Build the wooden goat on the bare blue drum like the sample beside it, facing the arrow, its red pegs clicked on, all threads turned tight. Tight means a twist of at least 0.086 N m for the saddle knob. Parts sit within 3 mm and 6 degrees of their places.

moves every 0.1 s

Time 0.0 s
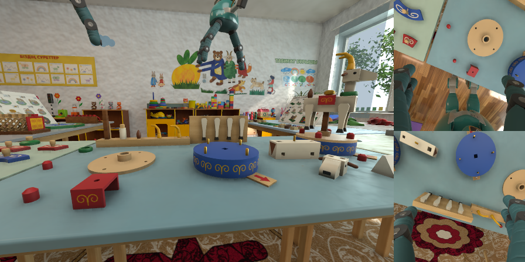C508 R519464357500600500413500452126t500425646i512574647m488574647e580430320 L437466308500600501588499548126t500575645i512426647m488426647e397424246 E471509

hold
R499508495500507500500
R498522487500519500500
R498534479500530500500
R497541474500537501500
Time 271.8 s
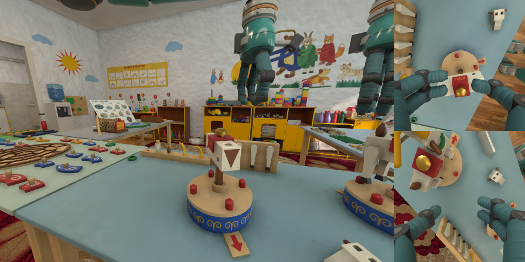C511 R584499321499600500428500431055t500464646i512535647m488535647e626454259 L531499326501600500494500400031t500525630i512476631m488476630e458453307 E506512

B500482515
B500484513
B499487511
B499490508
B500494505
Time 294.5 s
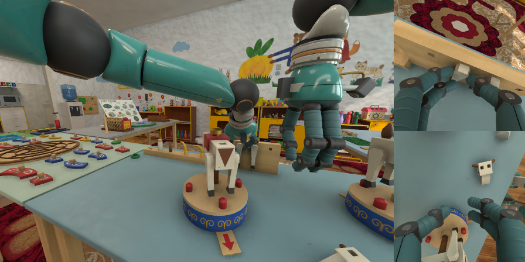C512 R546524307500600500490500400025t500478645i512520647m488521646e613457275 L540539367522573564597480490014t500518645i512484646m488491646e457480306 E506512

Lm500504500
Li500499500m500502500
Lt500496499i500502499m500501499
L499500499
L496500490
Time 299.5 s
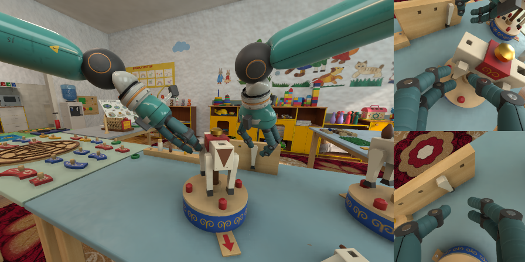C512 R541531348528584546569516429025t500478645i512520647m488521646e587460286 L494523330570569517544477413022t500522645i512479647m488486646e387463288 E506512

R505513526506491497500e497507502 L472494496t500498500
R504509514 L474499496
R502503504501499500500 L478502497
L488502498
hold
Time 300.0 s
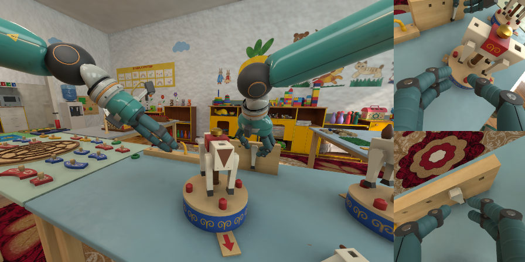C512 R543535355527581553575518436025t500479645i512520647m488521646e586462286 L481522328570569517544477413022t500520645i512481646m488481647e378462280 E506512

L500500500
hold
R500501500
R502504504
R504507509500499500500
R504508510t500503499i500497499m500498499
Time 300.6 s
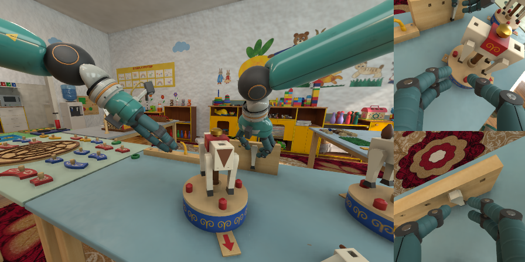C512 R544537357526581553575518436025t500478645i512520647m488521646e586463286 L481522328570569517544477413022t500520645i512481646m488481647e378462280 E506512

R504507509t500503500i500496500m500497500
R502504505t500504500i500495500m500496500
Rt500504501m500496501
Rt500504500i500495500m500496500
Rt500499500i500498500m500495500
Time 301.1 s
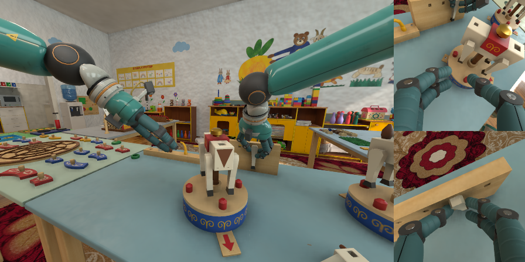C512 R545539360526580553575518436016t500483646i512516647m488516647e586464287 L481522328570569517544477413022t500520645i512481646m488481647e378462280 E506512

Rt500499500i500500499m500495500
Rm500495500
Rm500495500
Rm500495500
Ri500501501m500495500
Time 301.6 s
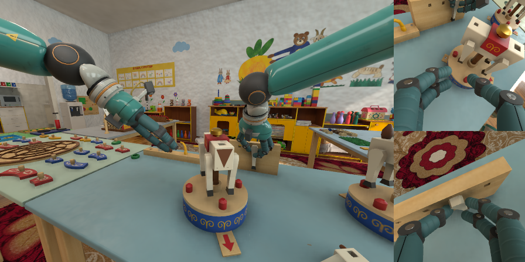C512 R545539360526581553575518436014t500482646i512517646m488509647e586464287 L481522328570569517544477413022t500520645i512481646m488481647e378462280 E506512

Rm500495500
Rt500504499i500498500m500498499
R499500499t500505499i500497499
R496500491m500500499
R492500482500501501500i500497499
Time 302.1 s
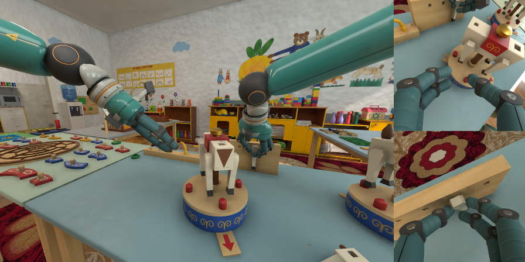C512 R544539358526581553575518437009t500485645i512517647m488505646e586464287 L481522328570569517544477413022t500520645i512481646m488481647e378462280 E506512

R491499480500509507500i500496499
R492497483500517513500
R494497489500525518500m500499500
R495496493500531522500
R495496495499534523500
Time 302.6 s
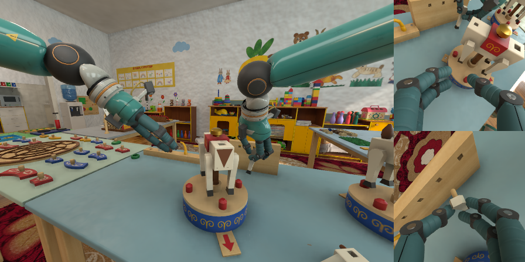C512 R540537350521587545540534415009t500485645i512517647m488505646e588466285 L481522328570569517544477413022t500520645i512481646m488481647e378462280 E506512

R494496495499534523500
R494495495498535522500e504504498
R496495495497535521500t500503499i500495499e504503498
R495495495497535520500e504505498
R495497495496536519500t500504499m500499500e504506498
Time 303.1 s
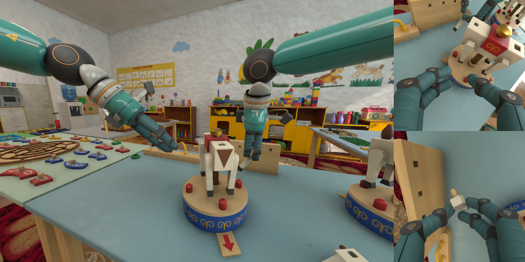C512 R536535347508595530465531412009t500485645i512517647m488505646e591469284 L481522328570569517544477413022t500520645i512481646m488481647e378462280 E506512

R495496495495537518500i500495498
R495496495494537517500t500505498i500494498m500498499
R495496494493537517500
R495496494493537516500
R496496495492537515500i500493498
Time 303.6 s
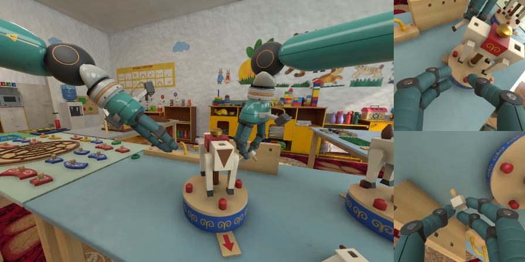C512 R533533343493598518410502457007t500486645i512517647m488503645e593473283 L481522328570569517544477413022t500520645i512481646m488481647e378462280 E506512

R496496495490537515500e505503497
R495496495489537514500
R495496494489537513500
R496497494488536513500
R496496495486536513500
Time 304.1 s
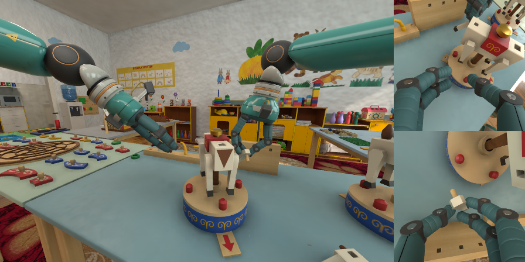C512 R530531340476597508408474528007t500486645i512517647m488503645e596476281 L481522328570569517544477413022t500520645i512481646m488481647e378462280 E506512

R495496495484536512500e505503497
R495497494484536511500
R495497494483536510500
R496496494482535510500
R496496494481535510500
